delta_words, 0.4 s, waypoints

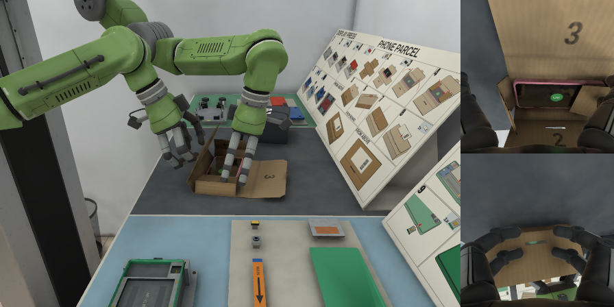R -87 292 623, 44 89 9, 11 -16 98, 43, tips 18 -29 130, 18 30 131, -18 29 131, -18 -29 130. L 16 327 640, -21 98 3, -18 -1 -98, 126, tips 19 101 127, 18 -103 129, -18 -103 128, -18 102 128. Base. Camera 1160, -1 42 91, 100 2 0

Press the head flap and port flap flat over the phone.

R right 0 tipaway 0t500500500i500499500m500501500r500500500 L left 1 down 1 near 4 tipaway 1t500500500i500500499m500500500r500499501 B500500500
